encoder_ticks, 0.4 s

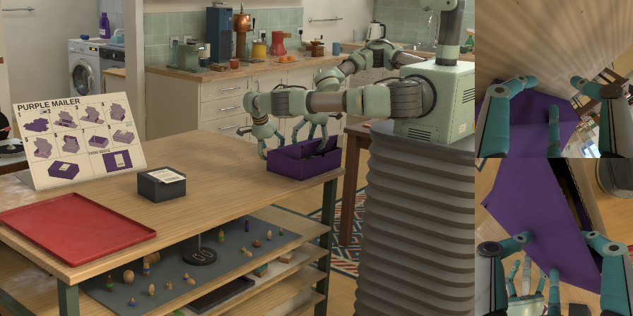R joints 100 14 -110 104 -125 84 129, 511 -20 1001, 26 -1 -97, -45 88 -13, 83, tips 0 -47 146, 41 24 147, -47 28 147. L joints 82 14 -95 50 -87 70 -9, 657 27 947, 7 -48 -87, 94 -25 22, 60, tips 0 38 147, 33 -19 146, -33 -19 146. Torso joints 441. Base. Camera -669 1713 1587, 63 -71 -30, -74 -67 3
3190,2210,793,3226,631,3004,3521,83,0,-47,146,41,24,147,-47,28,147,2976,2211,962,2621,1053,2841,1941,60,0,38,147,33,-19,146,-33,-19,146,441,0,0,2048

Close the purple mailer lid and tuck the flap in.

3186,2214,794,3221,635,3000,3515,63,0,-47,147,30,17,145,-37,22,146,2975,2213,961,2627,1051,2839,1940,65,0,39,147,33,-19,146,-35,-26,147,441,0,0,2048
